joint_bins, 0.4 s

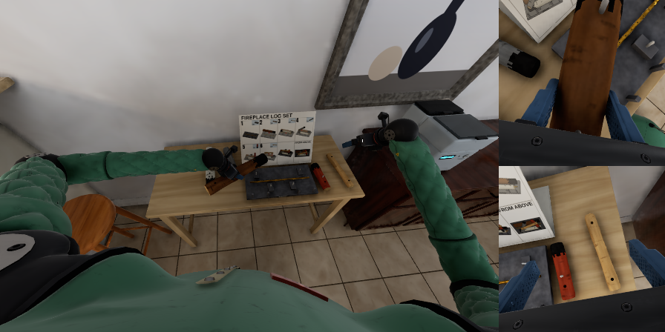R joints 17 42 -11 115 -137 82 10, 762 -385 1044, 54 15 -83, 27 -96 0, 110. L joints 49 56 -82 124 -139 54 30, 614 147 908, 36 -35 -86, -71 -70 0, 55. Torso joints 852. Base. Head 9 52. Camera 136 12 1604, 60 10 -79, 16 -99 0

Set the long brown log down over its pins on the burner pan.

128 128 128 128 128 128 128 255 148 93 117 101 166 124 70 104 129 128 128 128 128 128
